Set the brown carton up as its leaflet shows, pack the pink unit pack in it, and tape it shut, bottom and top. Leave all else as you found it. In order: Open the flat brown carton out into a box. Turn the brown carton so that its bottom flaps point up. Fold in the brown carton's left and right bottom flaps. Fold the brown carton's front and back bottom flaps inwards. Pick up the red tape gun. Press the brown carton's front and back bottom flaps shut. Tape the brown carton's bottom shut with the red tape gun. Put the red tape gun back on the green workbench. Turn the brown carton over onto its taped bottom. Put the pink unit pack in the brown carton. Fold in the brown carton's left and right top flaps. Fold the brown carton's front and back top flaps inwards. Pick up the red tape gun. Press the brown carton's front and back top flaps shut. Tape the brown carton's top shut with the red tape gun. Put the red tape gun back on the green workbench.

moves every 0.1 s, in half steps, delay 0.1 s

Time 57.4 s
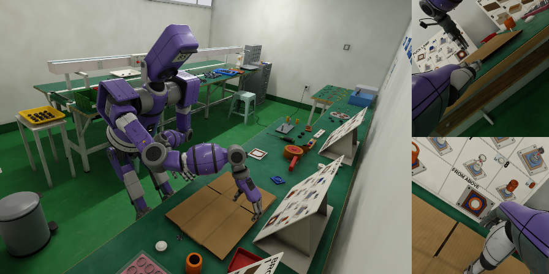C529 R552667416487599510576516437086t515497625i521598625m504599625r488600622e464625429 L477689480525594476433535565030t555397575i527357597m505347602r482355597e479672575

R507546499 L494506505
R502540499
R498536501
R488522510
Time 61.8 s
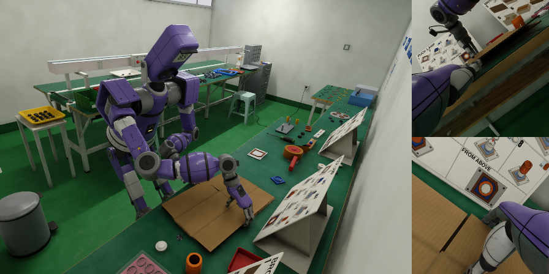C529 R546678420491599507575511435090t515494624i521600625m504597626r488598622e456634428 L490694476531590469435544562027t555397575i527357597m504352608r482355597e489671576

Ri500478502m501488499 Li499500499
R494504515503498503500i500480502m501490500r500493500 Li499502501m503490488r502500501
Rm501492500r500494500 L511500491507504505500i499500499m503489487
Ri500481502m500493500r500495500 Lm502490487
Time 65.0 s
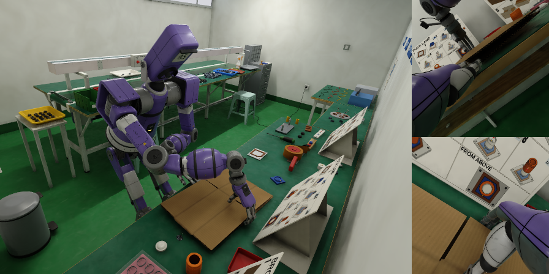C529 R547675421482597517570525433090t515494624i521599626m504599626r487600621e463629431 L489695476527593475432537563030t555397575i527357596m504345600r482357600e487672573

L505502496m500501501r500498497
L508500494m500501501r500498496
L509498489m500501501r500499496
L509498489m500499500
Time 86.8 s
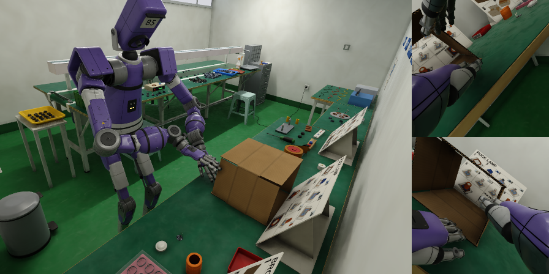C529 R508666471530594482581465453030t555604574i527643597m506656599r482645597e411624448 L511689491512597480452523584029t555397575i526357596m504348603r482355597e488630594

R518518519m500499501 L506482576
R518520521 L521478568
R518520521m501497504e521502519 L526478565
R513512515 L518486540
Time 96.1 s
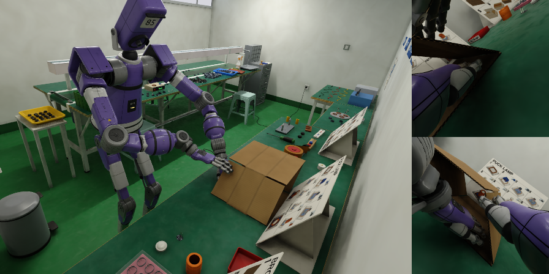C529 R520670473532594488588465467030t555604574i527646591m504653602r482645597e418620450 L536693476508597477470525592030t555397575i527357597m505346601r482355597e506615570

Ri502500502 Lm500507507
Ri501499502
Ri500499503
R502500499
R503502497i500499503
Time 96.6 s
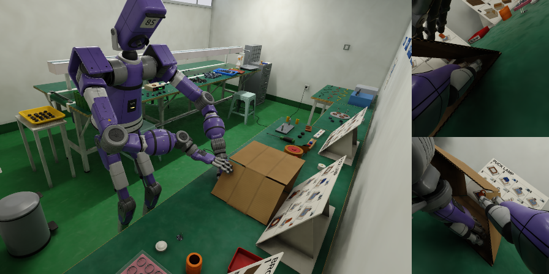C529 R520670472532594488588465467030t555604574i528646592m504653602r482645597e418620450 L536693476508597477470525592030t555397575i527357597m505346601r482355597e506615570

Lm500507507
hold
Ri500498503 Li499500500
Ri500497504 Lm500507508
R503504503i500497504
R506512508i500496505
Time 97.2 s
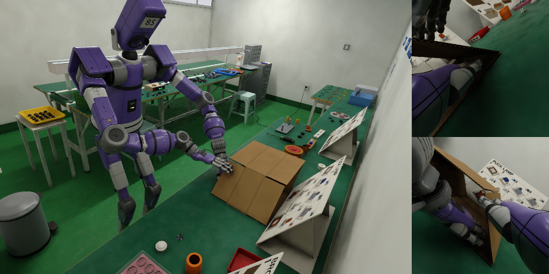C529 R520670472533594488588465467030t555604574i527646594m504653602r482645597e418620450 L536693476508597477470525592030t555397575i526357597m504346601r482355597e506615570

R508514509i500495506 Li501500500
hold
Ri504494507
Ri504493508
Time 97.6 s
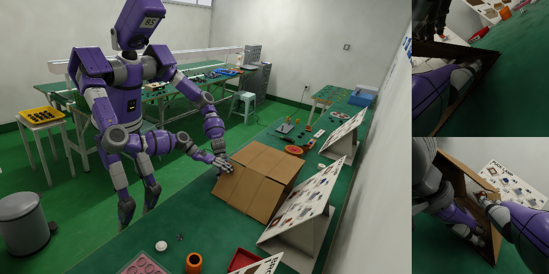C529 R521671473534593488587464467031t555604574i523646593m504653602r482645597e418621451 L536693476508597477470525592030t555397575i527357597m504346602r482355597e506615570

Ri505493509
Ri505492509 Lm500508508
Ri506492509
Ri506491509
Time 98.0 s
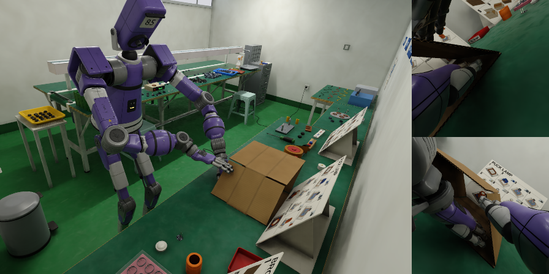C529 R521671473535593487587463466030t555604574i524645595m504653602r482645597e418621451 L536693476508597477470525592030t555397575i527357597m504347602r482355597e506615570

Ri507492509
hold
Ri507491509
R504510505i507491509
Ri507491509
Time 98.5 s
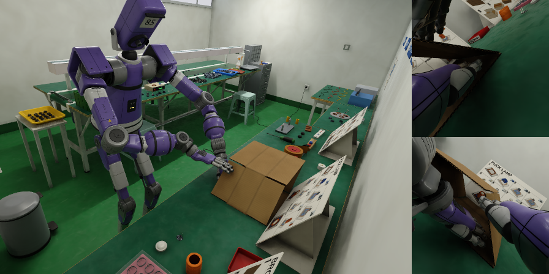C529 R521671473535593487586463466030t555604574i525645595m504653602r482645597e418621451 L536693476508597477470525592030t555397575i527357597m504347602r482355597e506615570

Ri507491509
Ri508490509 Lm501507508
hold
Ri508490510
Lm501507507
Lm501508508
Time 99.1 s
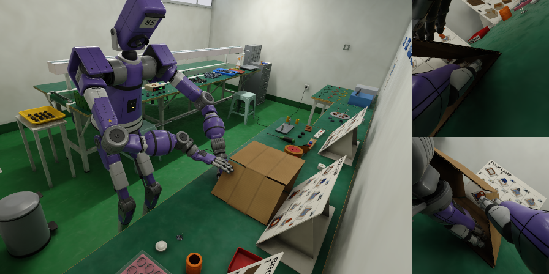C529 R521670473535593487586463466030t555604574i526644595m504653602r482645597e418621451 L536693476508597476470525592030t555397575i527357597m504346602r482355597e506615570

Ri508489510
Ri508489510
Ri508489510
Ri507489511 Lm500507507
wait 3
Ri508489511
hold
hold
Ri508490509
hold
hold
Ri507489510
hold
Ri507488511
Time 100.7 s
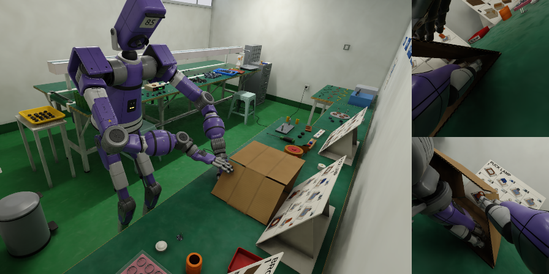C529 R522670473536593487586462465029t555604574i527644597m504653602r482645597e418621451 L536693476508597477470525592030t555397575i527357597m504347602r482355597e506615570

Lm501507508
hold
hold
Lm501507507
Lm501506506
hold
Lm501507507
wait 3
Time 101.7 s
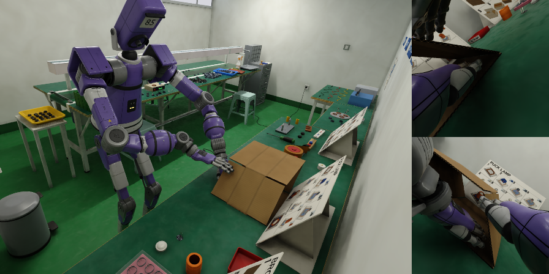C529 R522670473536593487586462465029t555604574i527643597m504653602r482645597e418621451 L536693476508597477469525592030t555397575i527357597m505347602r482355597e506615570

R478492480499498508500
R453472453499502508500e462474449 Lm500508508
R442464434i504492507 Lm500508508
R438466427500502506500i496506495
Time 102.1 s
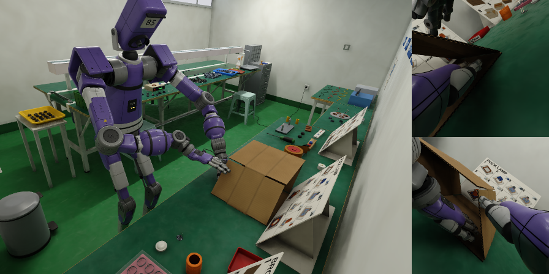C529 R516666467534593487586464464024t555604574i534633607m504653602r482645597e414620446 L536693476508597476470525592030t555397575i527357597m505347602r482355597e506615571

R435484424501502504500i494509492 Lm499507507
R437500425501504502500i494509492e430478457
R435520429500508500500i497505495e430486470
R437528438500512500500e439494484
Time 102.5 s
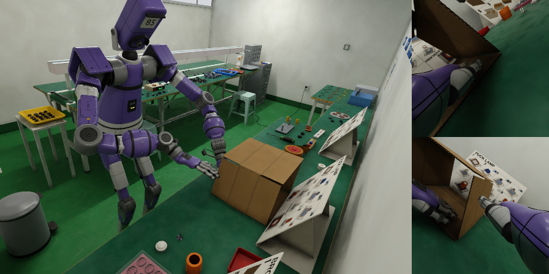C529 R502664451532594486586465462028t555604574i528642599m504653602r482645597e399614435 L536693476508597476470525592030t555397575i527357597m505347602r482355597e506615570

R459522461e459500492 Lm500507508
R486510486
R499504498 Lm500507508
hold
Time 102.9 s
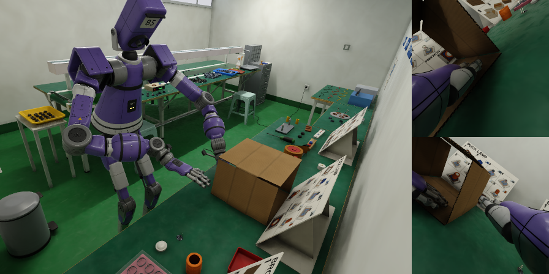C529 R495667444531594485584465458029t555604574i527643597m504653602r482645597e391614433 L536693476508597476470525592030t555397575i527357597m504347602r482355597e506615571

hold
Lm499507507
Lm499506506
R500502500
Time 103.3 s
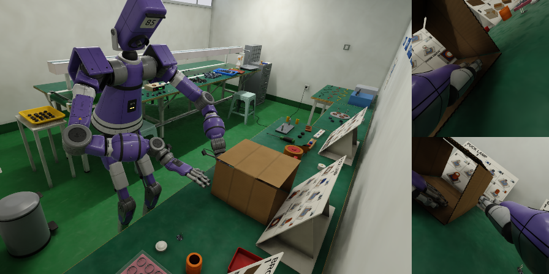C529 R495667444531594485584465458029t555604574i527643597m504653602r482645597e391614433 L536693476508597476470525592030t555397575i527357597m504347602r482355597e506615571

Lm500507507
R500502500
hold
hold
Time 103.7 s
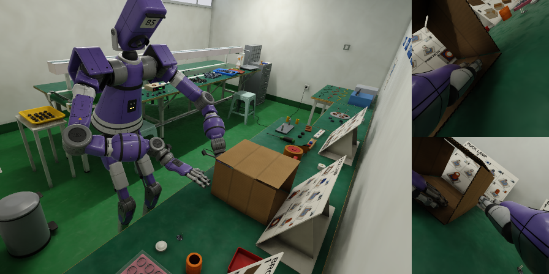C529 R495668444531594485584465458029t555604574i527643597m504653602r482645597e390614433 L536693476508597476470525592030t555397575i527357597m504347602r482355597e506615571

hold
hold
hold
R493502504 L483490520505494503500m499507507
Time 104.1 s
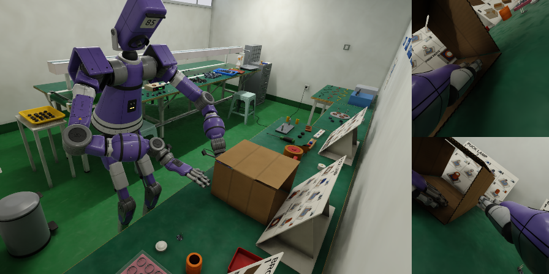C529 R495668444531594485584465458029t555604574i527643597m504653602r482645597e391614433 L536693476508597476470525592030t555397575i527357597m504347602r482355597e506615571

R482504507 L471472540505488503500
R468504512500498500500 L465466561503484500500
R458506515 L463466574502484499500m500500501
R449510517500498500500 L460472583502486499500m501495495
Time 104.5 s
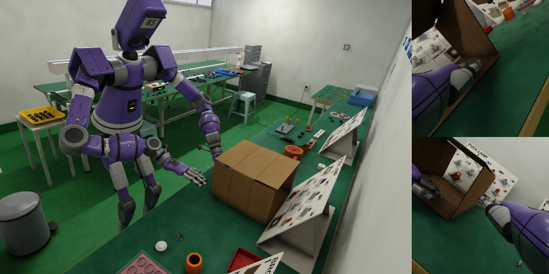C529 R490668445531594485584465459029t555604574i527643597m504653602r482645597e387614433 L530688485509597479462523590026t555397575i527357597m504353608r482355597e502619582

R443510519500496500500 L460474592500486500500m501494494e472490597
R443512522 L465478595497486500500
R443514525e459496501 L472476594496486498500
R441516526 L481474598495486497500
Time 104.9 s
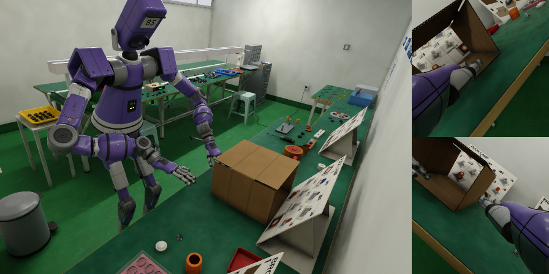C529 R478670450532594486585465460029t555604574i527643597m504653602r482645597e377614433 L522682504512597479453525585030t555397575i527357597m504347602r482355597e495618603

R441516526 L490472600492486494500
R439520530500498503500 L496472603489486493500
R445518528 L496474595489488493500
R465512517 L498484559493492495500
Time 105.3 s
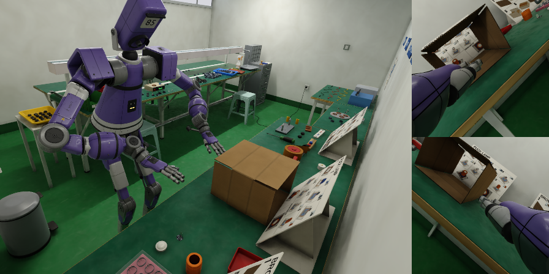C529 R466674455531594486585466461029t555604574i527643597m504653602r482645597e368614434 L521676524518595474446532578030t555397575i527357597m505347602r482355597e486611622

R487506506 L498494523
L501500502
hold
hold
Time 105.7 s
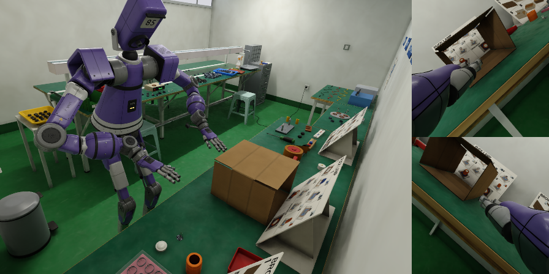C529 R463675457531594486586466461029t555604574i527643597m504653602r482645597e365614435 L520675529520594472444534576030t555397575i527357597m505347602r482355597e482607628

hold
hold
R500498500
hold
hold
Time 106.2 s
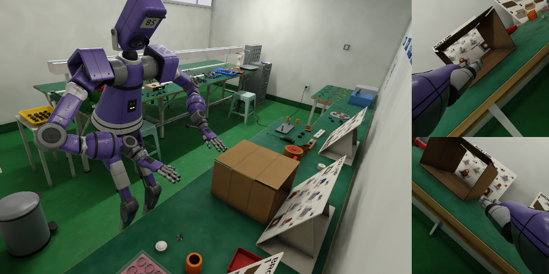C529 R463675457531594486586466461029t555604574i527643597m504653602r482645597e365614435 L520675529520594472444534576030t555397575i527357597m505347602r482355597e482607628

hold
B502502500
B507508500
R501502502 B514517501
R504502502500500500500 B520525502
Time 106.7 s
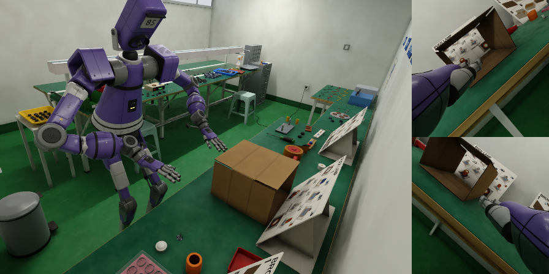C529 R464674457531594486585466461029t555604574i527643597m504653602r482645597e367614435 L521674529521594472444534576030t555397575i527357597m505347602r482355597e484607628

B524529502
B523529501
B521526501
B515519501
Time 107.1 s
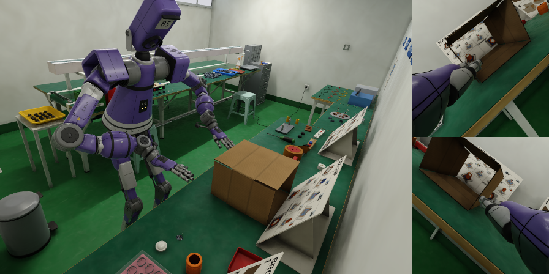C529 R479675460531594486586466462029t555604574i527643597m504653602r482645597e381614438 L536675533520594473444534575030t555397575i527357597m505347602r482355597e497607632

B509510501
hold
hold
hold
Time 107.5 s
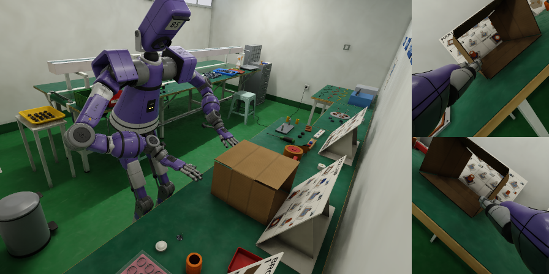C529 R486675462531594486586466462029t555604574i527643597m504653602r482645597e388614439 L544675535520594472444534575030t555397575i527357597m505347602r482355597e504607633

hold
hold
hold
hold
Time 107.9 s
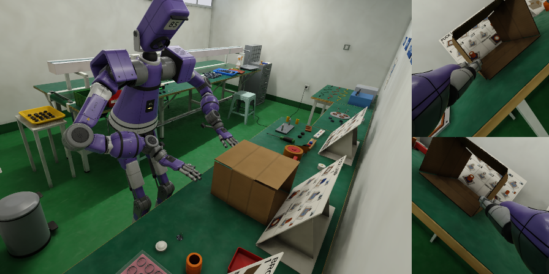C529 R485675462531594486586466462029t555604574i527643597m504653602r482645597e388614439 L543675534521594473444534575030t555397575i527357597m505347602r482355597e504607633

hold
Le478518502
Le460534502
Le452540501
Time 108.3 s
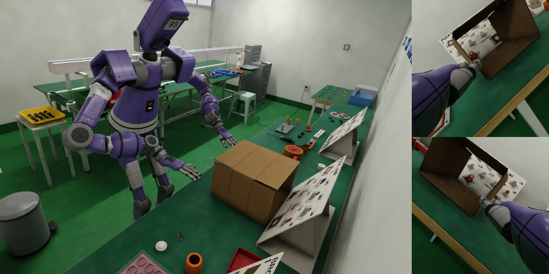C529 R485675462531594486586466462029t555604574i527643597m504653602r482645597e388614439 L543674534521594473444534575030t555397575i527357597m505347602r482355597e502608633

Le451540497
Le450542493
Le450542490
Le447542487
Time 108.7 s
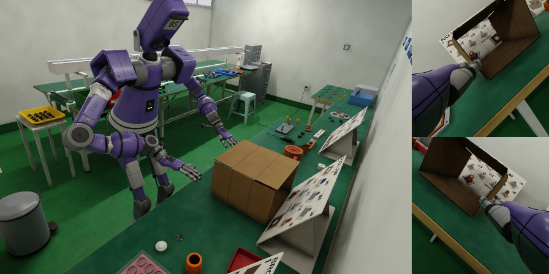C529 R485675462531594486586466462029t555604574i527643597m504653602r482645597e388614439 L543674534520594472444534575030t555397575i527357597m505347602r482355597e492617633

Le445544481
Le443546475
Le440546469
Le437548459
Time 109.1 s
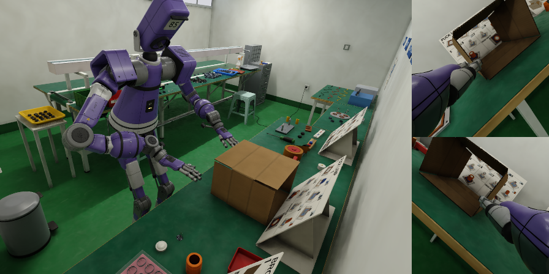C529 R485675462531594486586466462029t555604574i527643597m504653602r482645597e388614439 L543675534520594472444534575030t555397575i527357597m505347602r482355597e481626629

Le435548450
Le433550439
Le434548427
Le435544416
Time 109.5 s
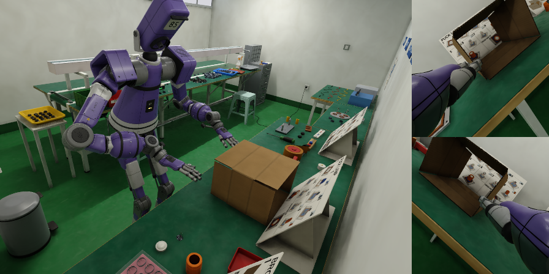C529 R485675462531594486586466462029t555604574i527643597m504653602r482645597e388614439 L543674534520594472444534575030t555397575i527357597m505347602r482355597e468636618

Le439540405
Le444536393
Le455528387
L500500500e469516406
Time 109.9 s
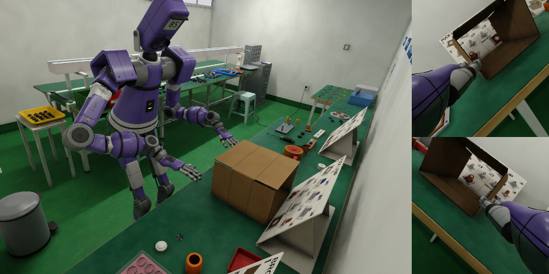C529 R485675462531594486586466462029t555604574i527643597m504653602r482645597e388614439 L543675534521594472444535575030t555397575i527357597m505347602r482355597e455644599

Le486506452
hold
hold
hold
